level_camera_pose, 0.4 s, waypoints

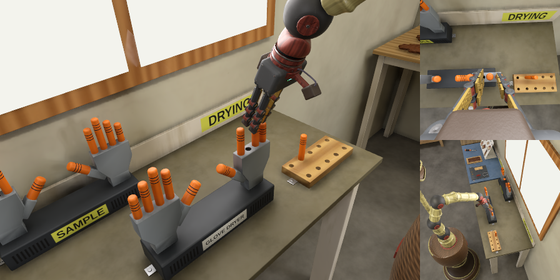R 86 385 623, -25 92 31, 77 0 64, 32. Base. Camera 651, -4 57 82, 100 8 0
R522596406475592531577500564032 B500500500

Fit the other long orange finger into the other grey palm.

R525591405474592530576501565032
